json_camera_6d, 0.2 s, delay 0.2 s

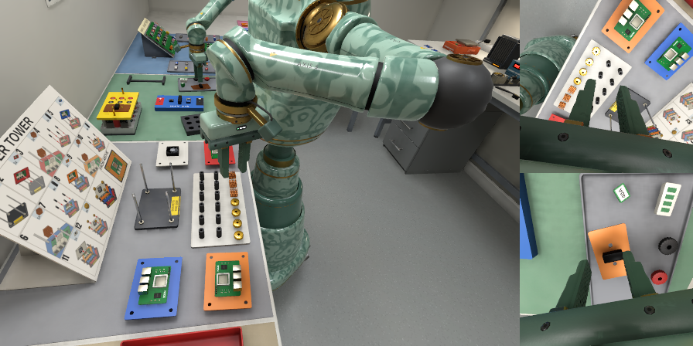R -289 -451 1351, -9 75 65, -45 -61 65, 41. L -52 -10 560, -9 75 66, -87 27 -42, 28. Base. Camera 1488, 9 -75 -65
{"right": {"position": [-0.289, -0.451, 1.351], "rotation": [-0.889, 0.238, -0.391, -0.450, -0.614, 0.648], "gripper": 0.041}, "left": {"position": [-0.052, -0.010, 0.560], "rotation": [0.488, 0.608, -0.626, -0.868, 0.266, -0.419], "gripper": 0.028}, "base": [0.000, 0.000, 0.000]}

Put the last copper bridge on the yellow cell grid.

{"right": {"position": [-0.283, -0.452, 1.365], "rotation": [-0.887, 0.242, -0.394, -0.454, -0.614, 0.645], "gripper": 0.041}, "left": {"position": [-0.052, -0.010, 0.560], "rotation": [0.488, 0.608, -0.627, -0.868, 0.266, -0.418], "gripper": 0.028}, "base": [0.000, 0.000, 0.000]}
